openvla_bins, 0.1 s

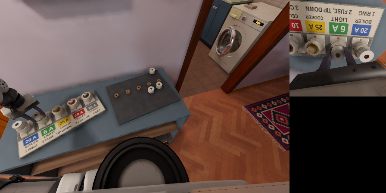R -553 100 595, 0 60 80, -59 65 -48, 39. Base. Camera 1423, 0 -60 -80

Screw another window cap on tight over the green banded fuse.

128 128 128 128 131 132 124 128 128 128
